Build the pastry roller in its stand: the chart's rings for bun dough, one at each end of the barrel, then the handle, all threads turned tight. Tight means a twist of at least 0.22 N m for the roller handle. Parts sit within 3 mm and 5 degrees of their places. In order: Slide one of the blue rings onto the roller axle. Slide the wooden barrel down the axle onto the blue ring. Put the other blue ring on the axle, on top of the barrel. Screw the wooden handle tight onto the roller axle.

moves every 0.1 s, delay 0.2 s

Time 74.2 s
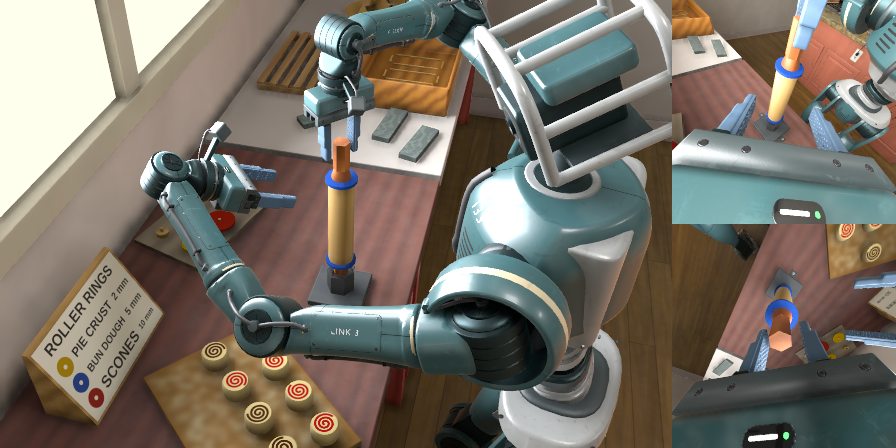C540 R504683516500600500426500433043e558645566 L481694505582542540544500410075e479695427

R500499499500456500500e502493498
R500500499500477499500
hold
R500501500500500500500
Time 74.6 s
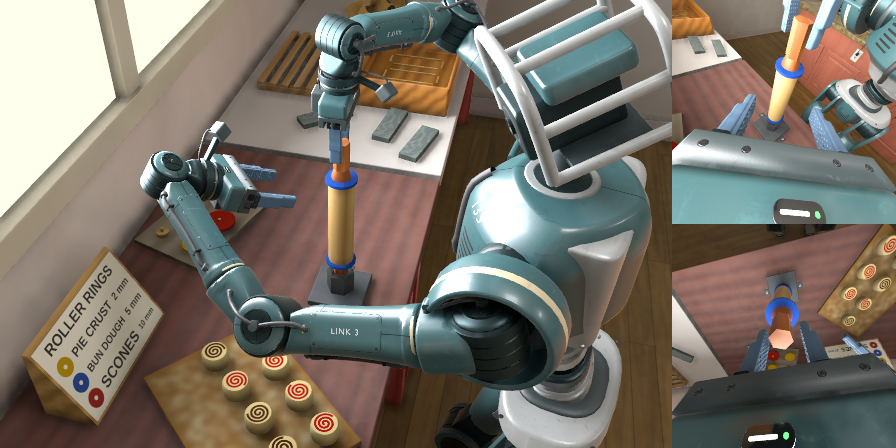C540 R504683516500600500486500401043e558645565 L481694505582542540544500410075e479695427

hold
hold
R500500501500500500471
hold
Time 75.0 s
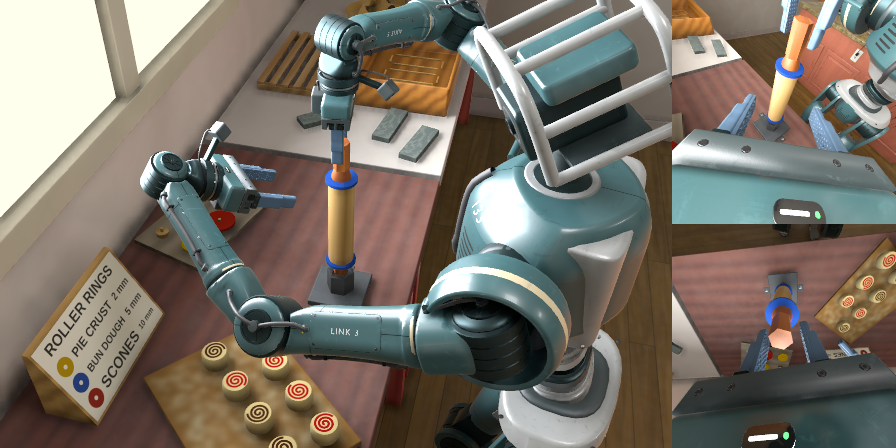C540 R504683516500600500487500401043e558645566 L481694505582542540544500410075e479695427

R501500501
R501500500500504500500
R500500500500522500500
R500500500500543500500
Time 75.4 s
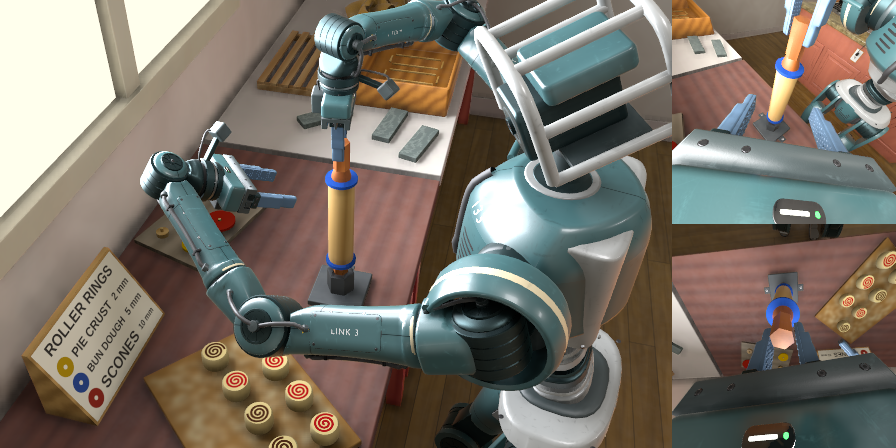C540 R505683516500600500487500401026e558645566 L481694505582542540544500410075e479695427

R500500500500554500500e505489498
R500500500500556500500
R500500499500555500500
R500500499500555500500e505488496
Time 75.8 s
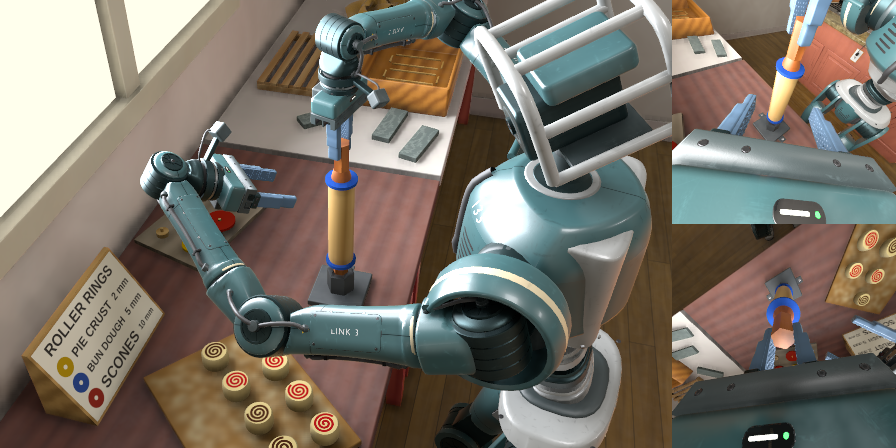C540 R505683517500600500433500426025e560641565 L481694505582542540544500410075e479695427

R500500499500556500500
R500500499500556500500
R500500500500556501500e506487496
R500500500500556501500
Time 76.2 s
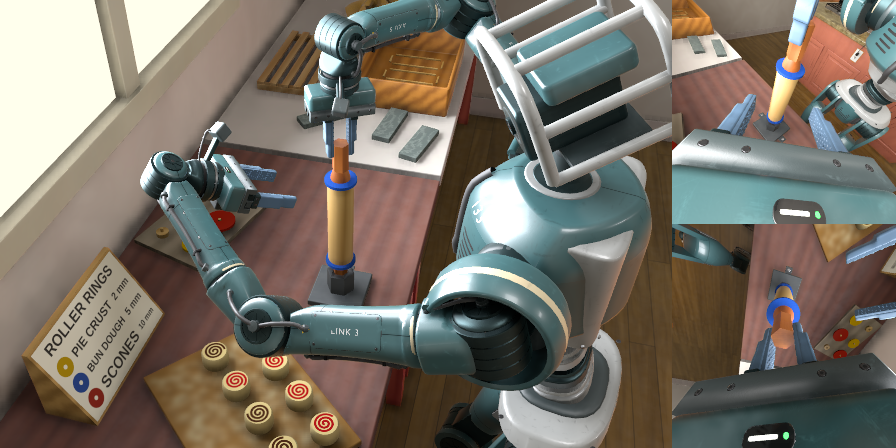C540 R505683516501600500400501497025e562637563 L481694505582542540544500410075e479695427

R499500500500556501500
R499500500500556501500e506487494
R499500500500556501500
R499500500500556501500
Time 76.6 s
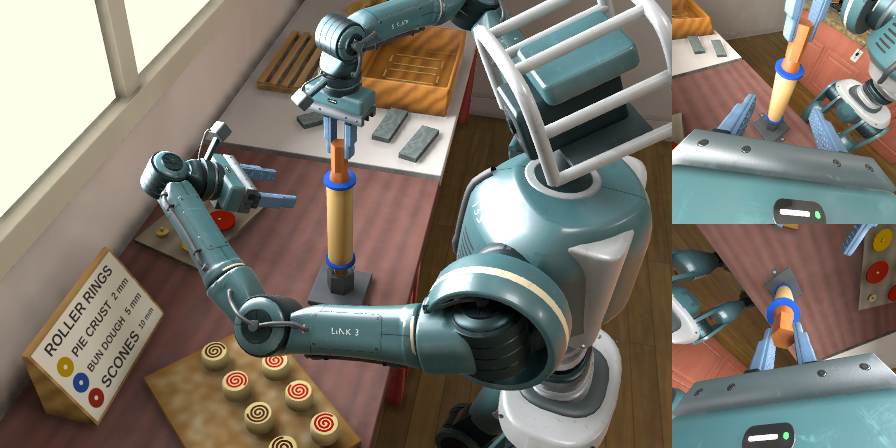C540 R505683516501600500429501570025e564631561 L481694505582542540544500410075e479695427

R499500500500556501500e507486492
R499500500500556501500
R499500500501555501500
R499500500501556501500e507484489
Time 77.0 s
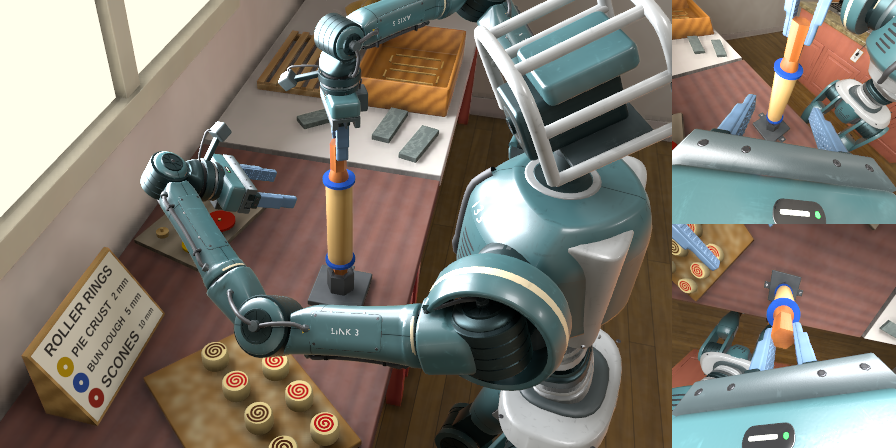C540 R505683516501600500501500600025e567626558 L481694505582542540544500410075e479695427

R500500501501556501500
R500500501501556501500
R500500501501555501500
R499500501501556501500
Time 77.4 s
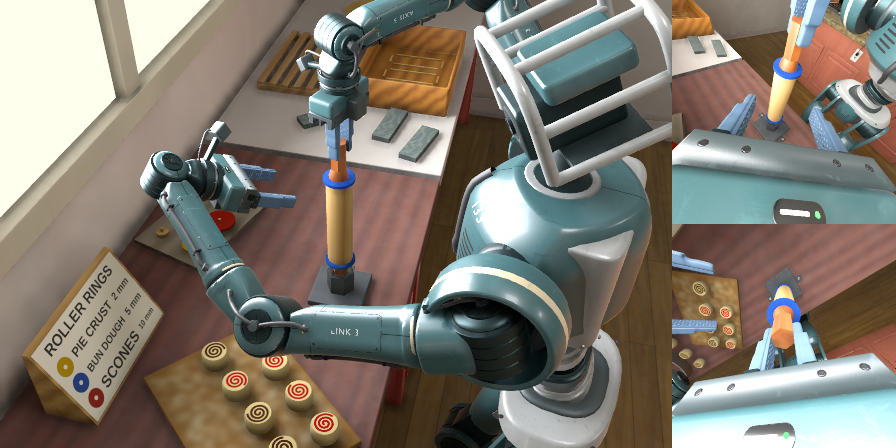C540 R505683516501600499573500568025e569620554 L481694505582542540544500410075e479695427

R499500500501556500500e504490489
R499500500501556500500e501497496
R500500500501556500500
R500500501501552500500
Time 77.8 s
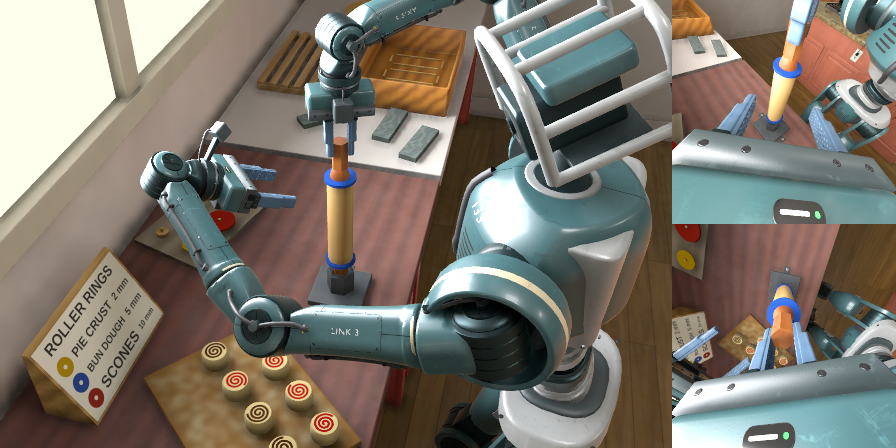C540 R504683516501600499600499495025e570616550 L481694505582542540544500410075e479695427

R500500500501533500500
R500500500501513500500
hold
hold
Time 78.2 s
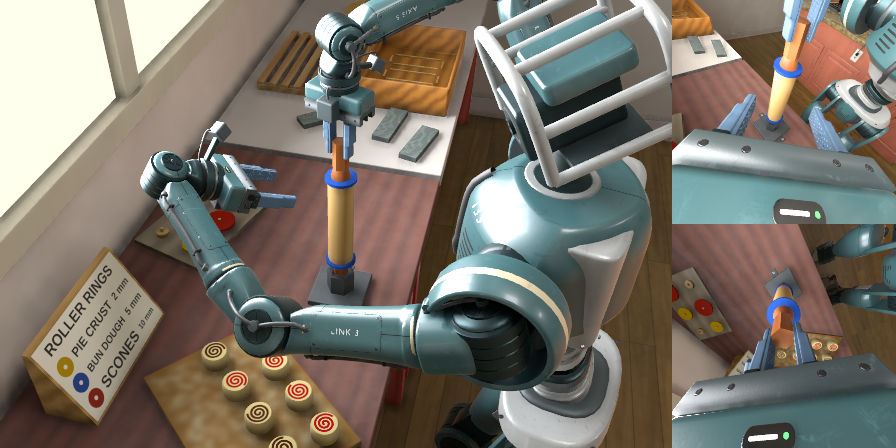C540 R504683516500600499580499440025e571613546 L481694505582542540544500410075e479695427

hold
hold
R500500501501500500513
hold
hold
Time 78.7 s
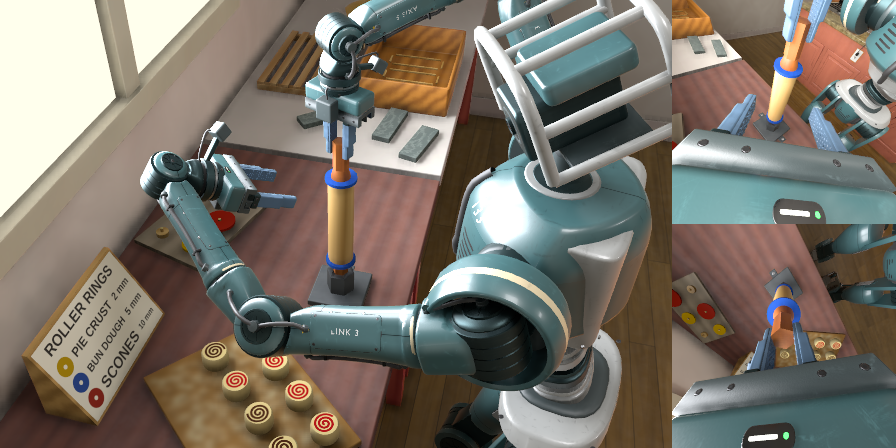C540 R504683516500600499579499439025e571613546 L481694505582542540544500410075e479695427

hold
R500500500500487500505
R500500499500465500500
R500500500500449500500
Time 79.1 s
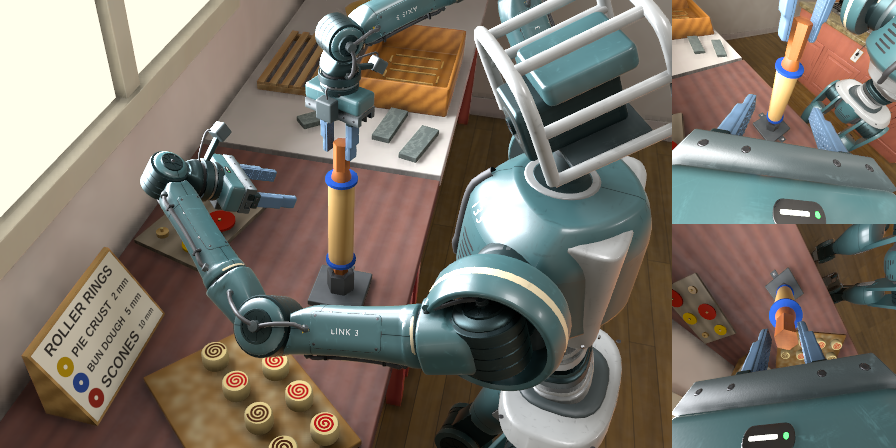C540 R504683516500600500580500440042e571613547 L481694505582542540544500410075e479695427

R500500500499443500500
R500500500499442500500
R500500500500442500500
R500501500500442500500
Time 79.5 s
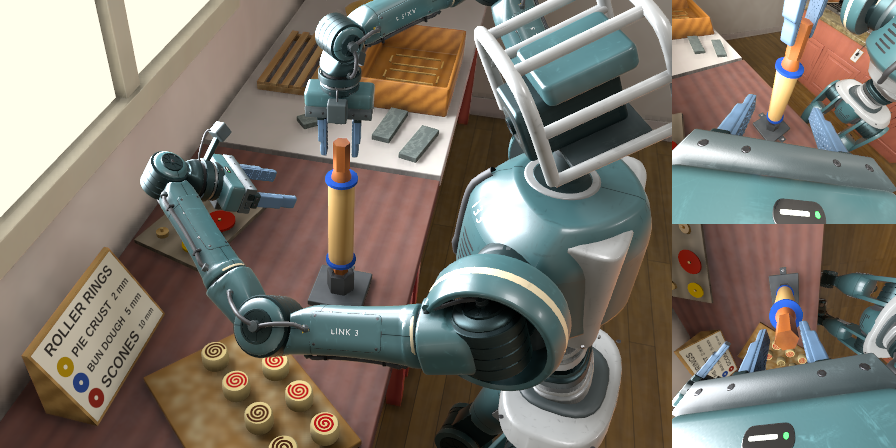C540 R504683516500600499600500509043e569620554 L481694505582542540544500410075e479695427

R500501499500442500500
R500500500500443500500e494513509
R500500500500442500500
R500500500500442500500
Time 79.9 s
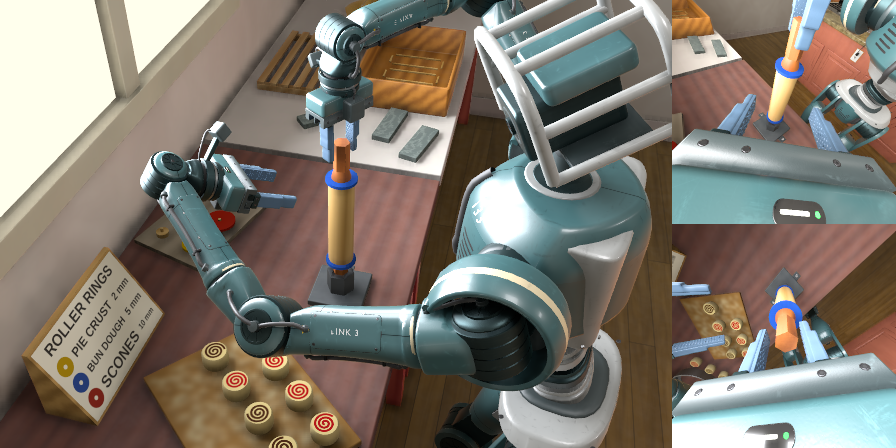C540 R504683516500600500560500580043e566627559 L481694505582542540544500410075e479695427

R500500500500442499500e494513506
R500500500500442499500
R500500499500442500500
R500500499499442500500
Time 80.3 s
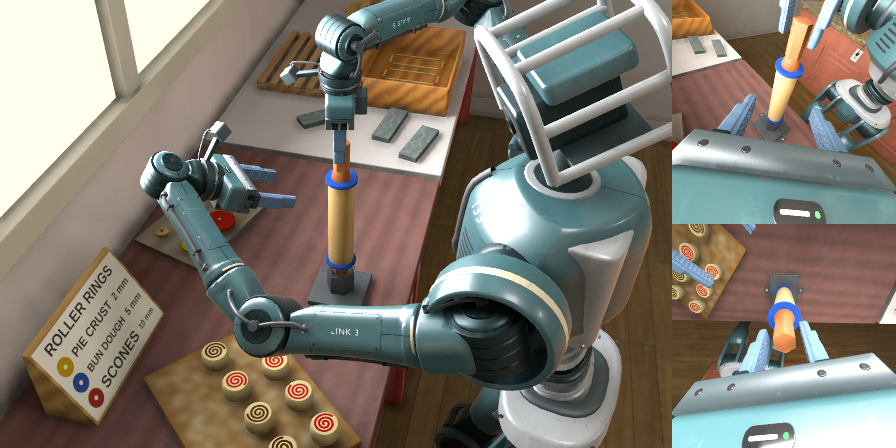C540 R504683516500600500481500598043e564633562 L481694505582542540544500410075e479695427

R500500500499442500500e496511505
R500500501500443500500
R500500500500442500500
R500501499500442499500
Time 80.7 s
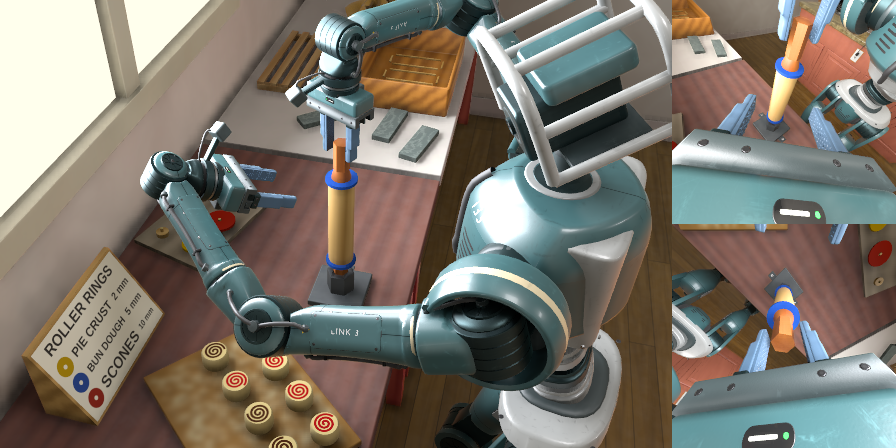C540 R504683516500600500414500552043e562638564 L481694505582542540544500410075e479695427

R500501500500442499500e495510502
R500500500500455500500
R500499500500477500500
hold
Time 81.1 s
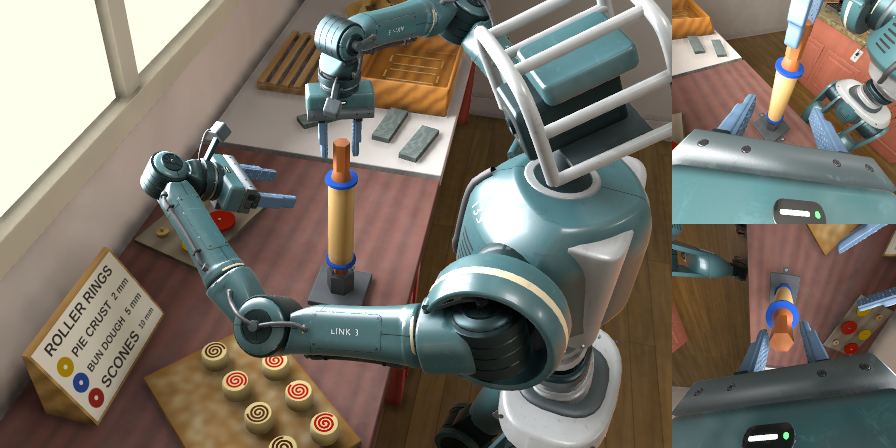C540 R504683516500600500404500472043e559642565 L481694505582542540544500410075e479695427

hold
hold
R501500500500500500471
hold
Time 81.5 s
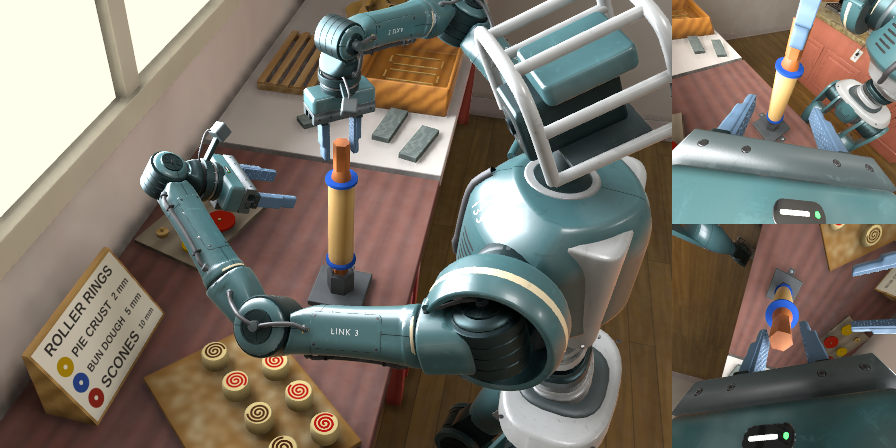C540 R504683516500600500408501461043e559643565 L481694505582542540544500410075e479695427

hold
R500500500500504500500
R500500501500521500500
R500500501500540500500
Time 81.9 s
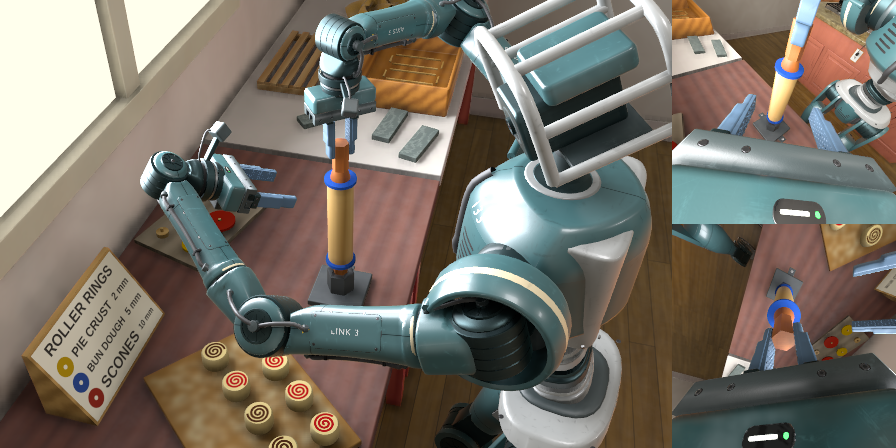C540 R505683516501600500407501463025e559643565 L481694505582542540544500410075e479695427

R500500500500551500500
R500500500500552500500e506487497
R500500500500553501500
R500500500500553501500
